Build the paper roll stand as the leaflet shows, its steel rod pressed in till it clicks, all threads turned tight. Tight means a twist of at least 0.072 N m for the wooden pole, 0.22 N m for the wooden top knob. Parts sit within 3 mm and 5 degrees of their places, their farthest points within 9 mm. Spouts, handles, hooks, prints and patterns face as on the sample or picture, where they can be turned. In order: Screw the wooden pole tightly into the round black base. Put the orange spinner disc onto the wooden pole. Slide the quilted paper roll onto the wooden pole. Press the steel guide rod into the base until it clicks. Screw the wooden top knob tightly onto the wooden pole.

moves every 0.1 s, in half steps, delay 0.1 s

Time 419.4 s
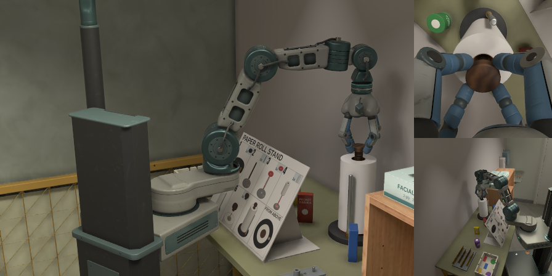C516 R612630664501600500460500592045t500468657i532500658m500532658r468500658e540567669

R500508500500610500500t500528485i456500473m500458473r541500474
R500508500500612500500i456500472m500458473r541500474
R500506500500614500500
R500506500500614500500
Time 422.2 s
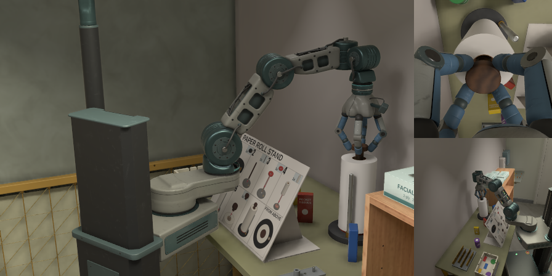C516 R612631664501600500417500555044t500469656i531500657m500532657r468500657e552575675

Rt500491501i510500500m500509500r491500500
Rm500507501r493500501
R500500500500486500500t500497501i503500500
R502498500500446500500e491498507
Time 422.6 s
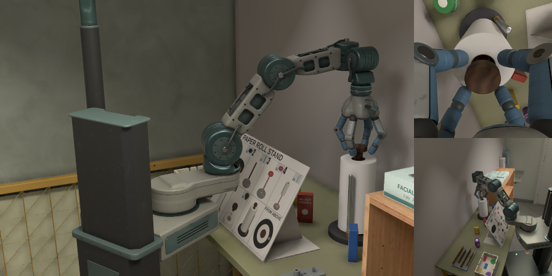C516 R612631665500600500421500561060t500460657i540500657m500539657r461500657e552575675

R500496500500410500500
R498496500500396500500
R500496498500394500500
R502496498500394500500
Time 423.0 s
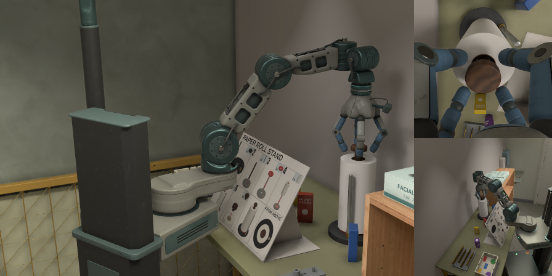C516 R612631664500600500400500499062t500460657i541500657m500541658r459500657e549574676

R500496500500394500500
R500498500500394498500
R500498500500394498500
R500498500500396500500
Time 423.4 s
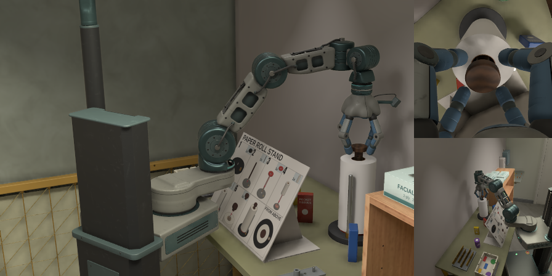C516 R612630664500600500430500428062t500460657i541500657m500541658r459500657e546574678

R500498500500396500500
R500500500500394500500
R500500502500394500500
R500500500500394500500
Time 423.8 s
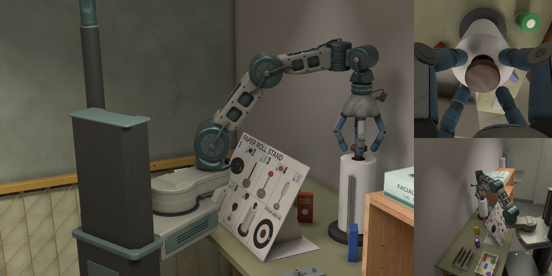C516 R612630664500600500502500400062t500460657i541500657m500541658r459500657e543574677

R502498498500394500500
R500498500500394500500
R500498498500396500500
R502498498500396500500
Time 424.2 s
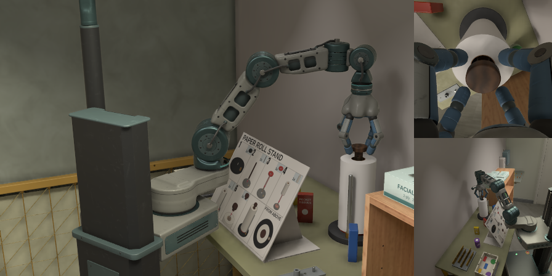C516 R612630664499600500566500425062t500460657i541500657m500541658r459500657e542573676

R502498500500394500500
R500498500500394500500
R500500500500394500500e499492490
R500500500500396500500
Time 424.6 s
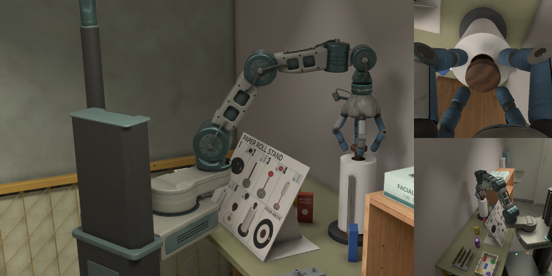C516 R612630664500600500600500503062t500460657i541500657m500541658r459500657e541571673

R500500500500396500500e499492490
R500500500498394500500
R500500500498394500500t500504500i496500500m500495500r505500500
R500500500500394500500
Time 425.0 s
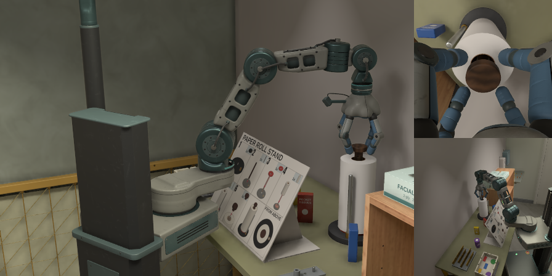C516 R612630664500600500568500573062t500460657i541500657m500540658r459500657e540569672

R500500500500406500500t500504500i496500500m500495500r505500500e497490486
R500500500500446500500t500504500i496500500m500495500r505500500
Rt500504500i496500500m500495500r505500500
Rt500504500i496500500m500495500r505500500
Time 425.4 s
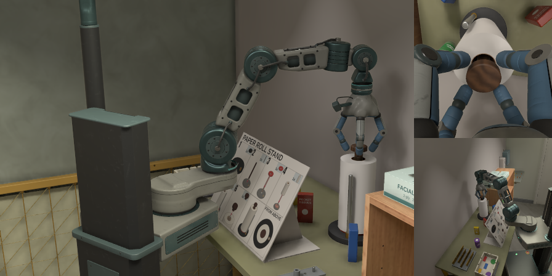C516 R612630664500600500521500598050t500466657i536500657m500534658r466500657e540568670

Rt500504500i496500500m500495500r505500500
R498500498500512500500t500504500i496500500m500495500r505500500
R498504500500550500500t500499500i499500500m500500499r500500499
R498506500500586500500t500507497i488500495m500486494r513500494
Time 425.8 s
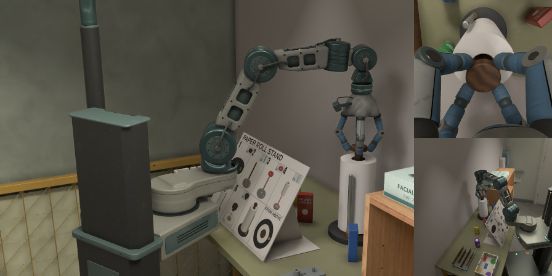C516 R612630664500600500524500597044t500469657i532500657m500531658r469500658e540568670

R498508500500602500500t500519491i472500486m500469484r530500484
R498506500500604500500t500529485i459500475m500457473r543500473
R498504500500604500500t500528485i459500475m500456472r543500473
R498504500500604502500
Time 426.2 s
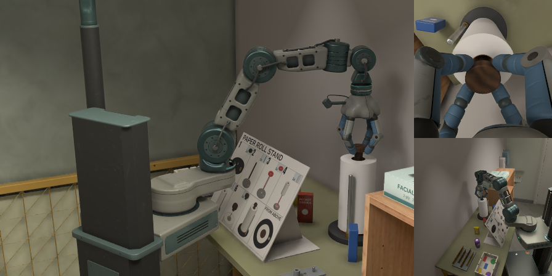C516 R612631664501600500586500551040t500470656i530500656m500529657r471500657e540569672

R498504500502604502500t500527486
R498506500502604500500
R498506500500604500500
R498506500500604502500
